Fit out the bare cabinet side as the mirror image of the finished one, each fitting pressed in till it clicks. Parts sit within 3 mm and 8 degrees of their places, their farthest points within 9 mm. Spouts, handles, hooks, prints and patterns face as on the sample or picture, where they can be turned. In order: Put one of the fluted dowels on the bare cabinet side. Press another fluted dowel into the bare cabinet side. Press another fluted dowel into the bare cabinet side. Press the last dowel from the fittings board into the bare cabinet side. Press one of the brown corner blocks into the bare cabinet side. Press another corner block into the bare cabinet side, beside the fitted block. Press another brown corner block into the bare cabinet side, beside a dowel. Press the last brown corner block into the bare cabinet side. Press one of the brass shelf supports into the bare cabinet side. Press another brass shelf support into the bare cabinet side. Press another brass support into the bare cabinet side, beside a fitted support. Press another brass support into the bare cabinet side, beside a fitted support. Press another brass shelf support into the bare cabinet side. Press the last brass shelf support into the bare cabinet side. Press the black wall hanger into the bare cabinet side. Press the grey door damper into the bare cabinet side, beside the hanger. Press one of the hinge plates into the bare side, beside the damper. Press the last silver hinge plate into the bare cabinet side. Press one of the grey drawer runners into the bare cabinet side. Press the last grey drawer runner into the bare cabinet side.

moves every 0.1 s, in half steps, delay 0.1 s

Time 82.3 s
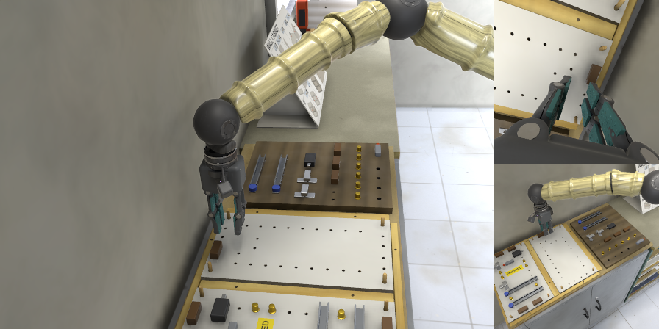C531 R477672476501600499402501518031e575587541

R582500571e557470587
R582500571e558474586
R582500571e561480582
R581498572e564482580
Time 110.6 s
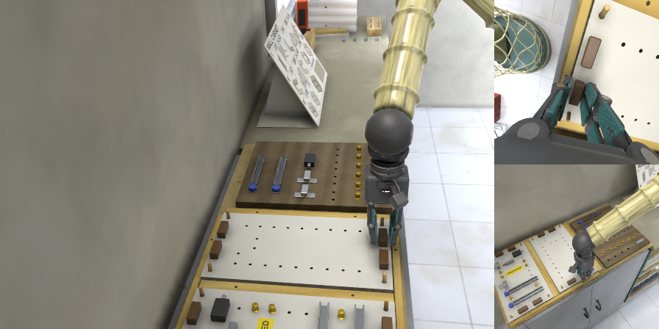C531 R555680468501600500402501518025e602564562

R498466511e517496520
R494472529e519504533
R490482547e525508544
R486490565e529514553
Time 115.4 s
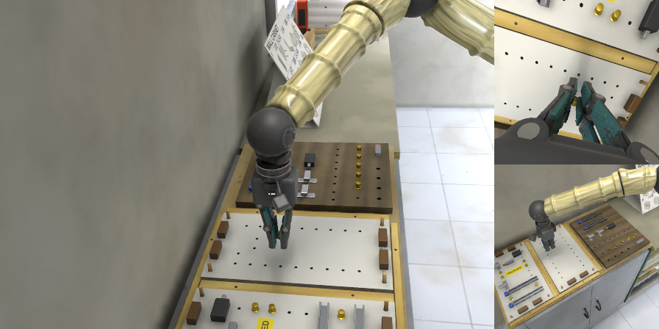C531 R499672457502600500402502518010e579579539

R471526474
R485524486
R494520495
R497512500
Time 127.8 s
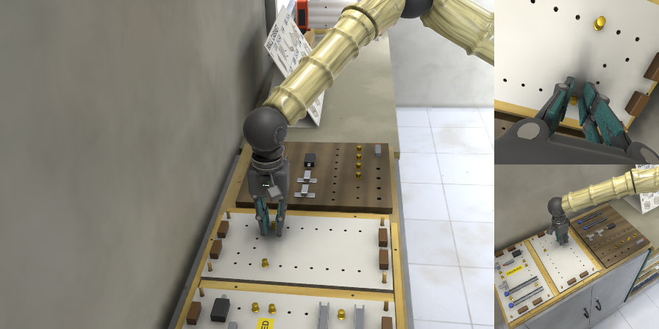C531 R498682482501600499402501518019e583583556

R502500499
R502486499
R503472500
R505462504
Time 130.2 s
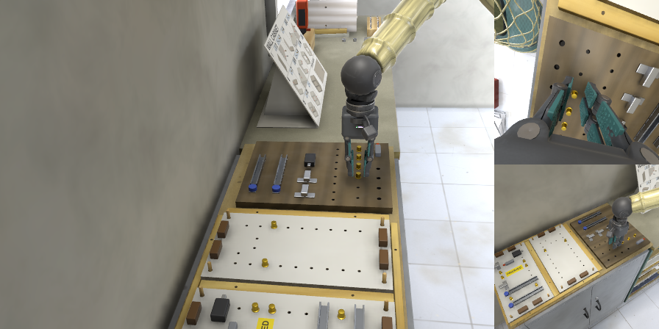C531 R552676525501600500402501518024e634581605

hold
R500510500
R502520499
R502524499
R499522498
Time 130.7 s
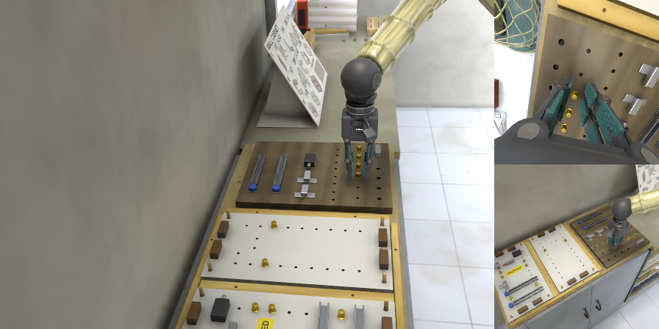C531 R552678525501600500402501519024e633581605

R499516498
R499510498
hold
hold
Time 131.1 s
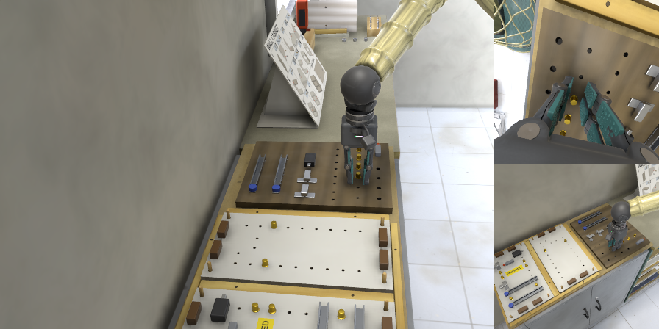C531 R552682525501600500402501518024e631582605

R502500499500500500476
hold
hold
hold
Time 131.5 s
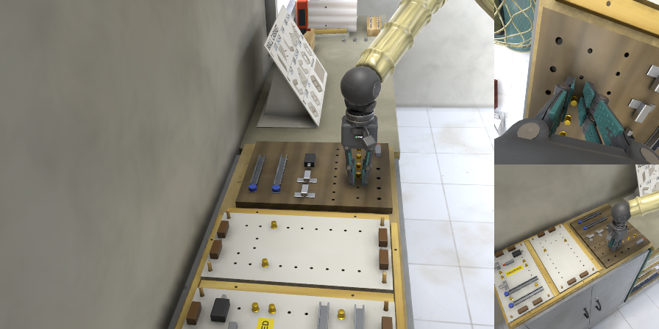C531 R552682525501600500402501518011e631582605

R500496500
R500484500
R500468497
R497458492
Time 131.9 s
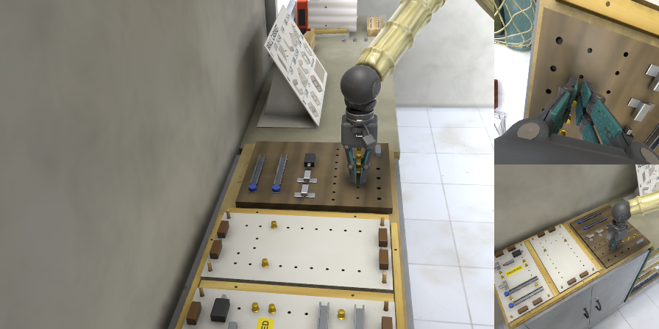C531 R552681525501600500402501518010e632582605

R492458486e500488490
R479466468e481484477
R466478451e458476459
R453486430e439472441
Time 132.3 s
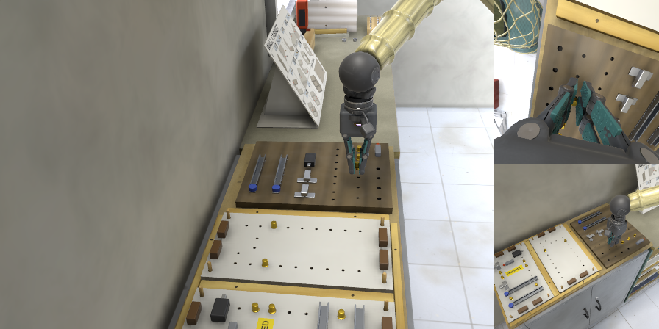C531 R550673522501600500402501518010e631578602

R445494416e428474429
R442498411e424480424
R439500411e426486423
R440500412e430490422
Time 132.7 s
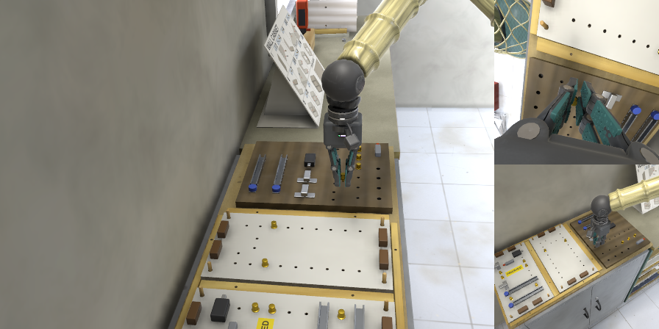C531 R538671505502600500402502518010e616573587

R440500412e435494421
R442500411498498501500e437500422
R440500412e439504421
R440498412e442506421
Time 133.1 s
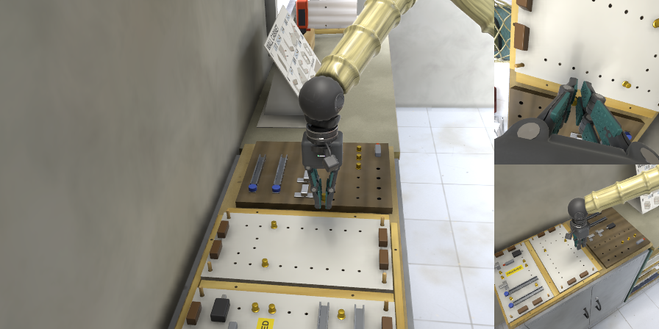C531 R525671486502600500402502518010e600571569

R440500412e445510419
R440502412e448514419
R442504414e451518420
R446510423e455520426
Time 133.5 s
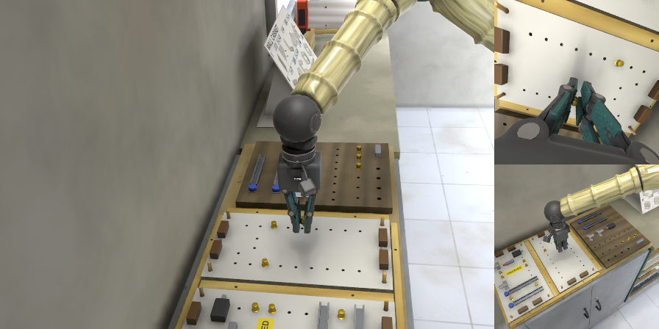C531 R512671467502600500402502518010e587574550

R455516436e464522437
R468522454e472522456
R477526469
R485522483
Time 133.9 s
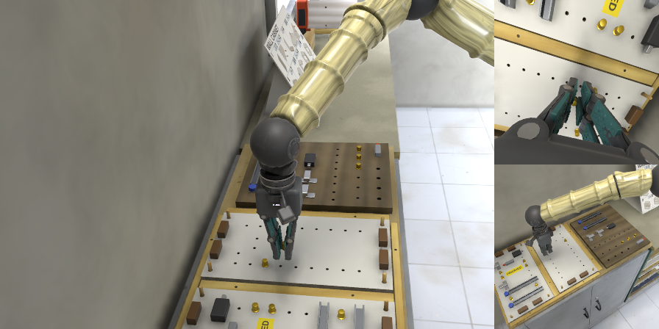C531 R502674452502600500402502518010e579579536

R494520492
R499512498
hold
hold
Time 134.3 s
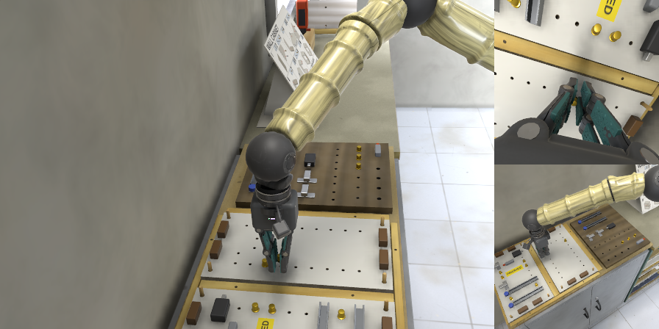C531 R500679450501600500402501518010e576581533

hold
R500502500
R498506501
R498508501
R500508500
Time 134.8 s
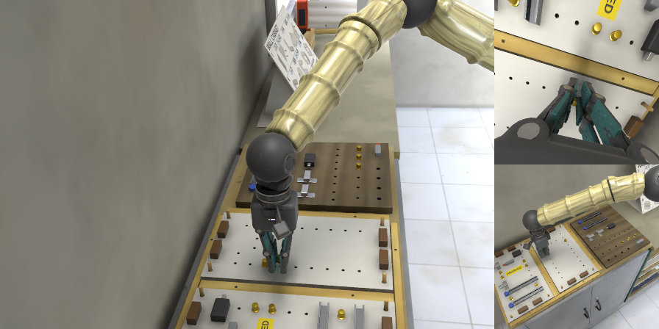C531 R500679450501600500402501518010e576581533

R502508499
R502510499
R500516500
R500524500
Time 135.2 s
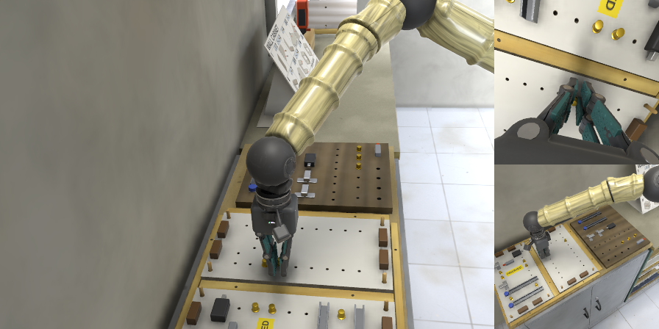C531 R500681450501600500402501518010e576582533

R500530500
R500538500
R500544500
R500542500
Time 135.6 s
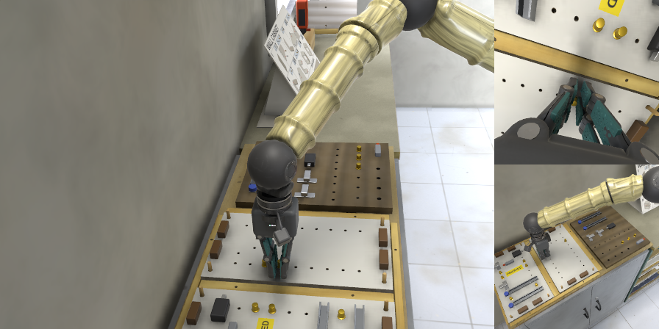C531 R500683450501600501402500518010e575582532

R501522502e495514514
R501506502e499508516
R501498502
R500492500
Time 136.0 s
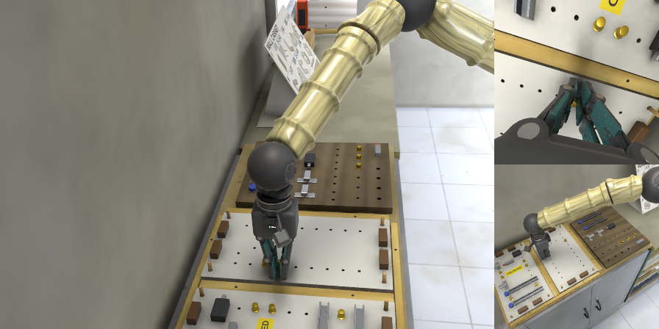C531 R500683450501600500402501518010e575583533

R500492500
hold
hold
hold
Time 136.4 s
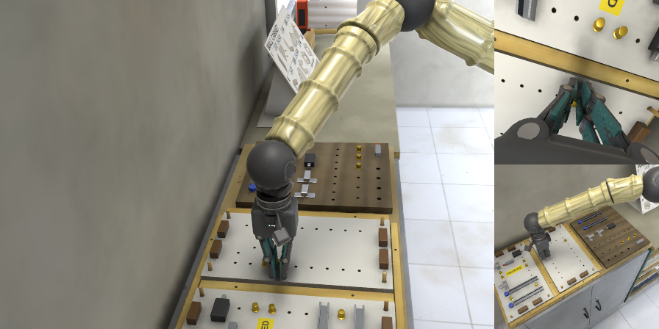C531 R500683450501600499402501518010e575583533

R500494500500500500510
R500494500500500500509
hold
hold
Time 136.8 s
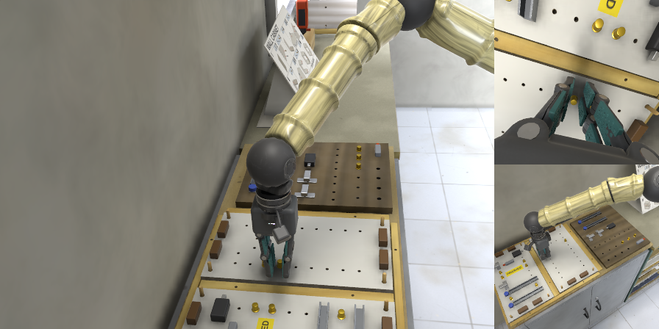C531 R500682450501600499402501518019e575582534

R500500500
R500486500
R503472500
R506462505
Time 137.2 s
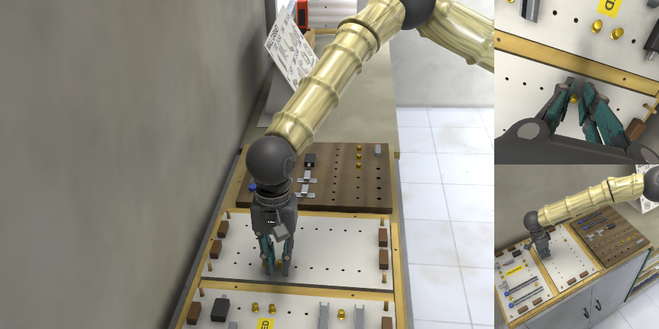C531 R500680450501600499402501518019e576582533

R509462513500502500506
R520468530e521482532
R531480549e528484551
R541488569e535482568
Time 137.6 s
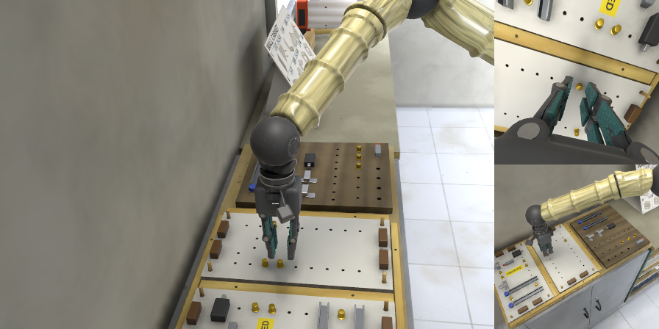C531 R503673455501600499402501519025e580577537

R551494582e544480580
R554498587e549484583
R557500587e552488584
R555500588e553492582
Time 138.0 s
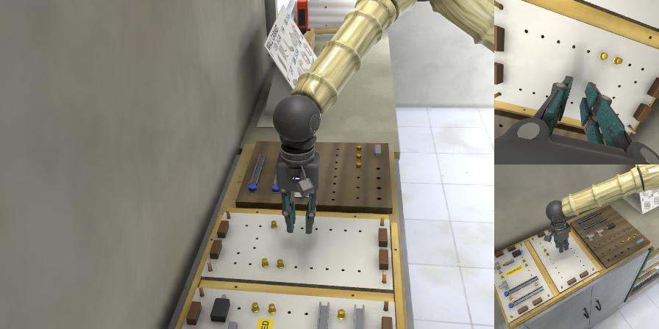C531 R514672473500600499402501518025e589573554

R555498588e557494580
R555500588e558498579
R555500588e561502577
R555500588e564506577
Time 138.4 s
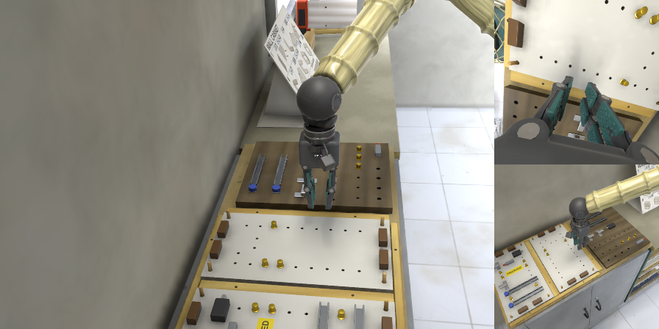C531 R526672492501600499402501518025e602572572

R555498588502500499500e566510576
R554498590e567514575
R555500588e572520574
R555502588e575524571
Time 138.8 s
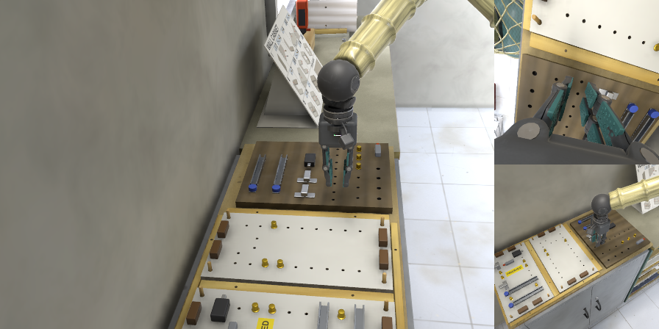C531 R539672512501600499402501518025e618574590

R554502587e575528569
R547504577e568532562
R539508566e557532550
R530512550e541526535
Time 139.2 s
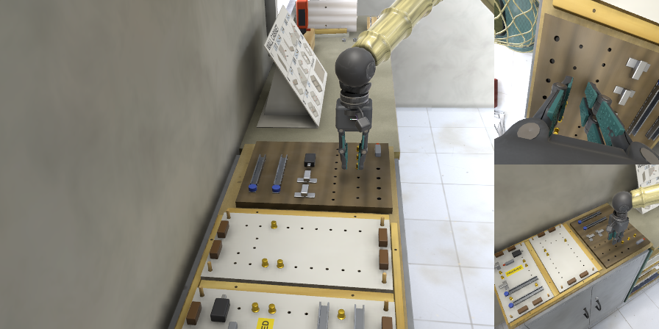C531 R550673529500600498402501518025e634581606

R519512533e527518523
R510512517e511512512
R506510508
R501506502
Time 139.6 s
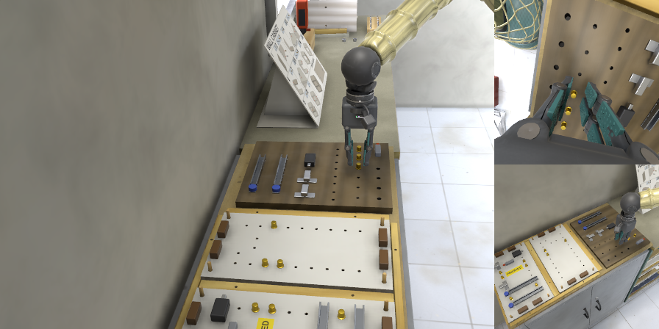C531 R554675536501600499402501518025e641586612

R500502500
hold
hold
R500508497
R500518497
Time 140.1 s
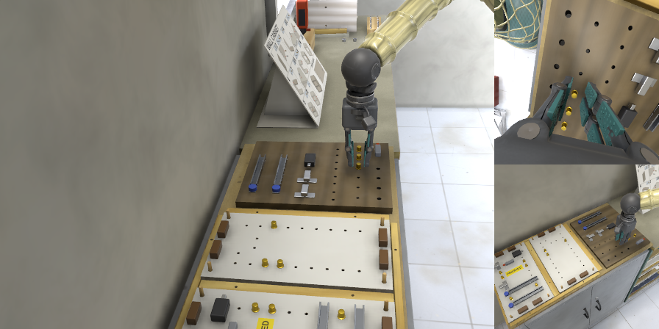C531 R554676536501600499402501518025e641586612

R499524498
R500522500
R500516500
R502510499
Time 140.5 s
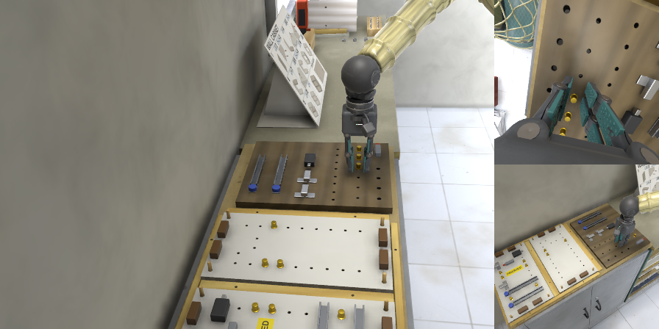C531 R554681536501600499402501518025e640587612

R502506499
hold
hold
R499498498503500500475
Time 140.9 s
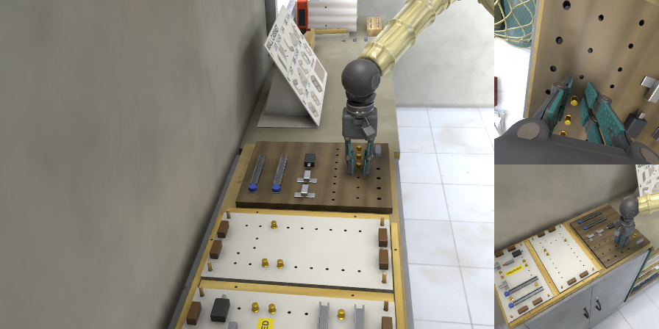C531 R554682536501600499402501518025e639587612

hold
R500500497500500500500
hold
R500498500
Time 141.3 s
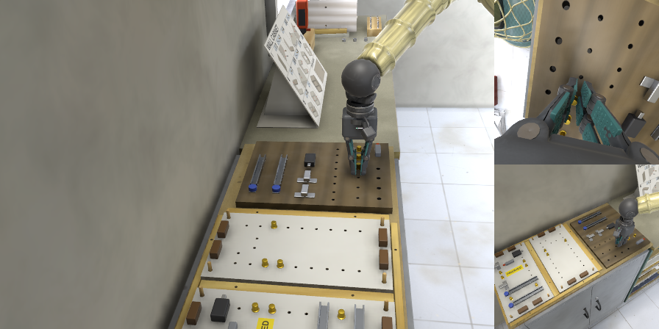C531 R554682536501600500402501518010e639587611

R500484500
R499468498e510498503
R498458494
R492458489
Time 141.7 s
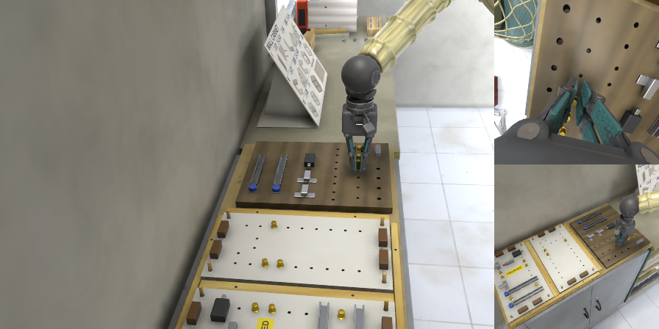C531 R554679536501600500402501518010e640586612

R477466472
R465476456
R451486440e439470451
R441494430e426474440
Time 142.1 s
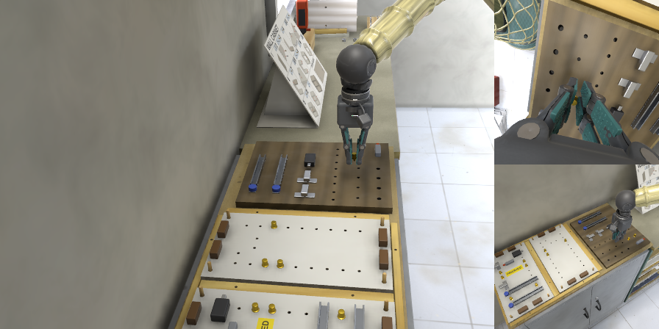C531 R549671530501600500402501518010e636581606

R435500426e424476434
R437500425e427482435
R437498425
R435500426
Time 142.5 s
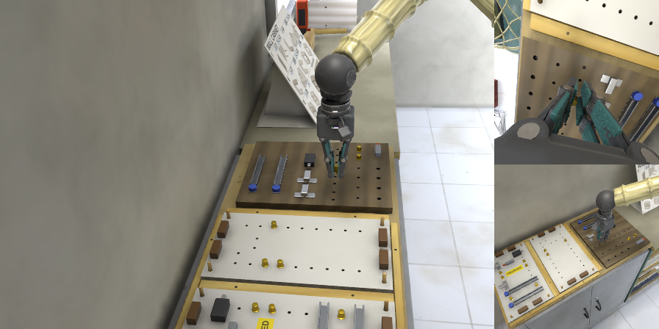C531 R536671515502600500402502518010e619575592

R434500424
R437500425e437502435
R437502425
R438506429498500501500
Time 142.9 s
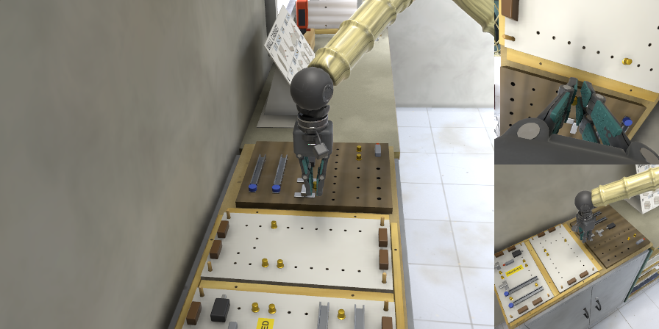C531 R522671499502600500402502518010e604573576

R444510434
R454516444
R466520461
R475524473e475520479
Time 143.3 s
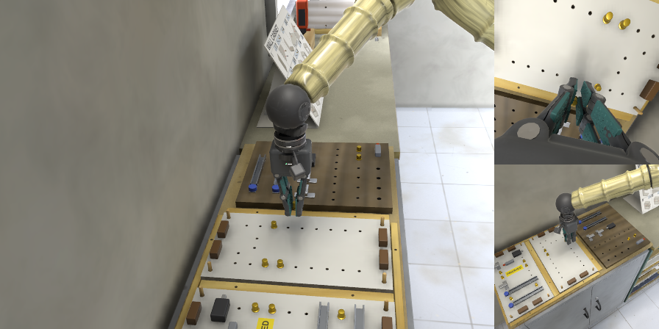C531 R509673484502600500402502518010e592575561

R487524485
R495522494
R499512498
hold
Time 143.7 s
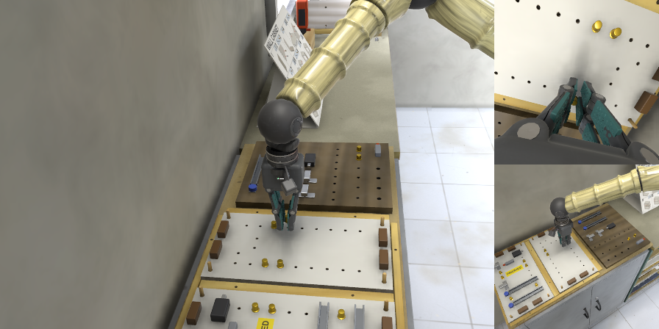C531 R506678480501600500402501518010e587579558

hold
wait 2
R500502500
R501506502
R501508502
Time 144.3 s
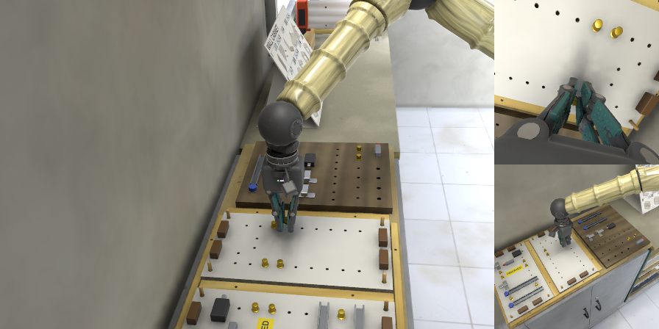C531 R506679481501600500402501518010e587579558

R500508500
R500508497
R500510497
R500516500
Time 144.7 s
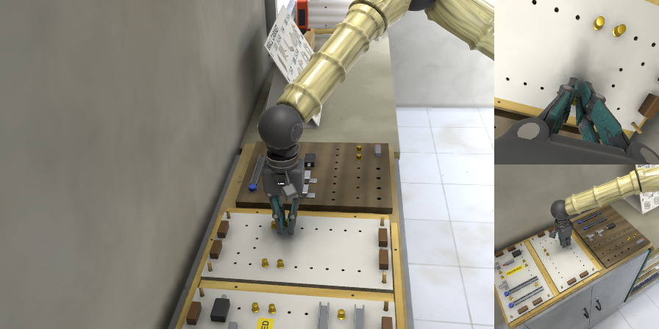C531 R506681481501600500402501518010e587579558

R500522500
R500528500
R500538500
R500542500
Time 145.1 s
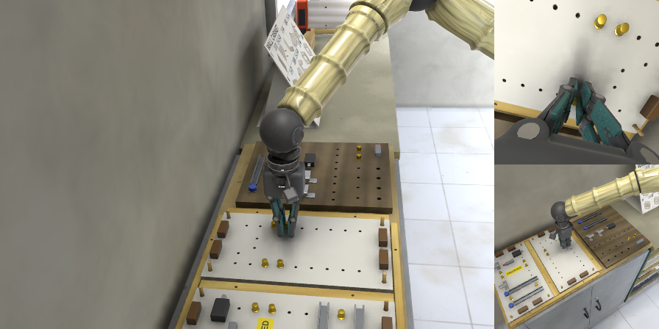C531 R506682480500600501402500518010e586580557

hold
R501522502
R501506502e502510516
R501498502
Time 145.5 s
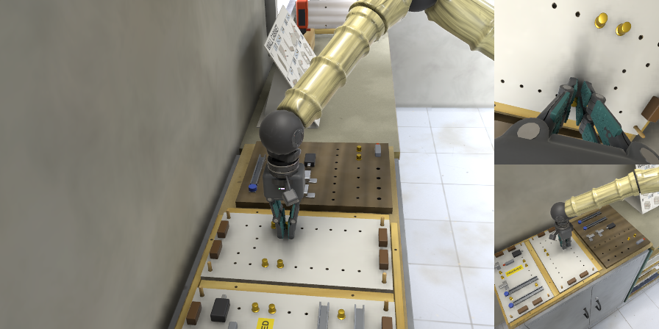C531 R506683480501600501402501518010e586580556

R501492502
hold
R500492500
hold
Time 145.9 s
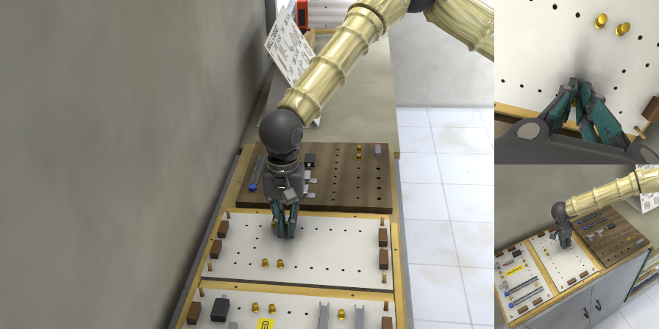C531 R506683480501600499402501518010e586581558

hold
hold
R500494500500500500510
R500494500500500500509
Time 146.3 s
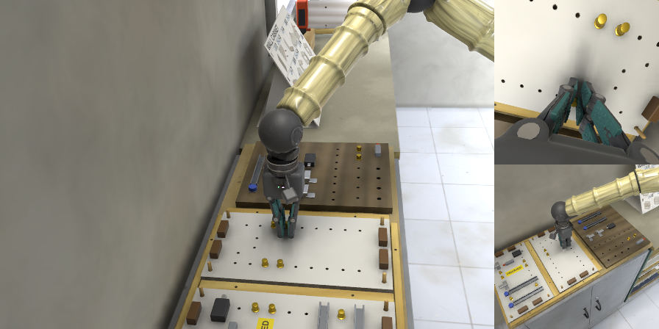C531 R506683481501600499402501518011e586580558

hold
R502502499
R502500499
R502486499
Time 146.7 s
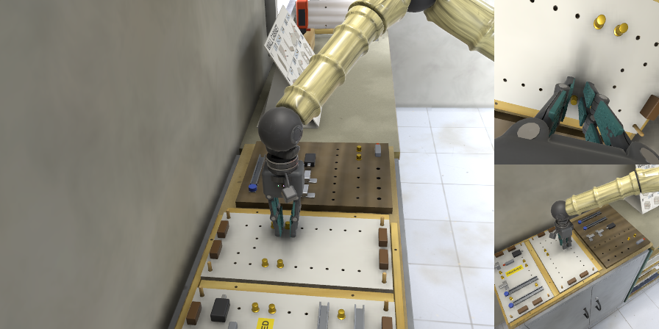C531 R506682481501600499402501518019e586580558

R503470500
R504462505
R509462513500500500505
R523470531
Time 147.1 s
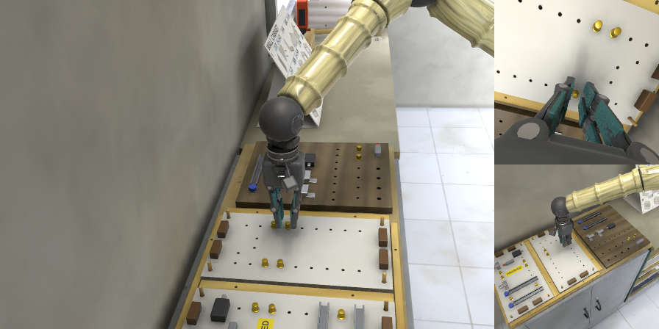C531 R506676481501600499402501518019e588578558

R538480549e538490552
R551486569e552492571
R561494582e561494579
R566498586e568498582
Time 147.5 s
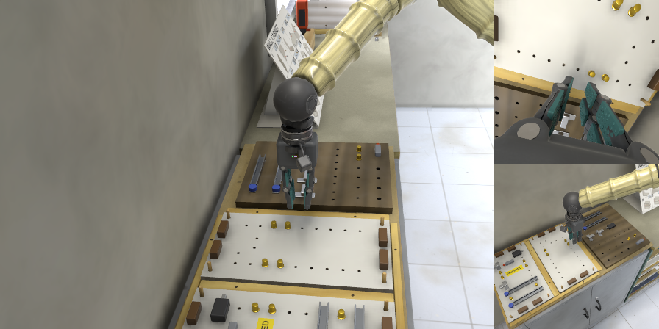C531 R515672494501600499402501518024e597575569

R567500587e571504582
R567500587502500499500e574508580
R565500589e577512577
R567500587e579518576
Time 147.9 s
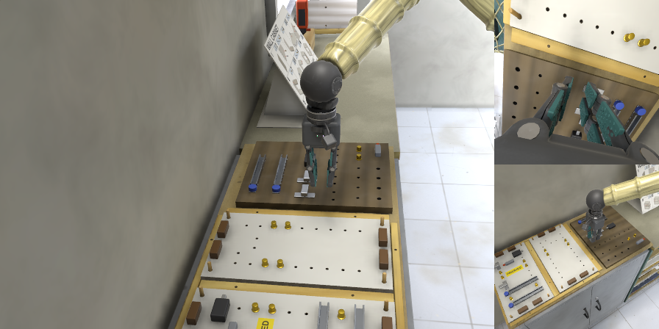C531 R530672513500600499402500518024e613575587

R567500587e583522575
R566500590e585530574
R564502587e585536572
R560506578e578538562
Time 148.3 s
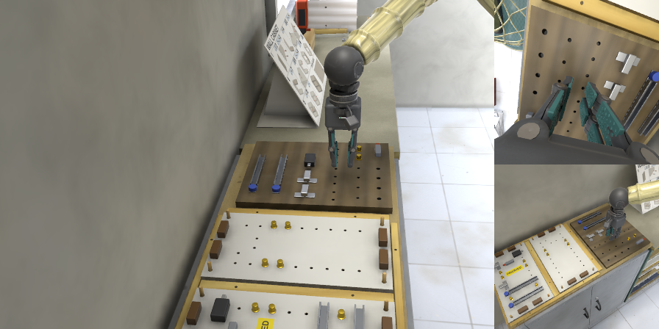C531 R545672532500600499402500518024e632581604

R550510565e566538549
R536512548e546534536
R524514532
R513512518
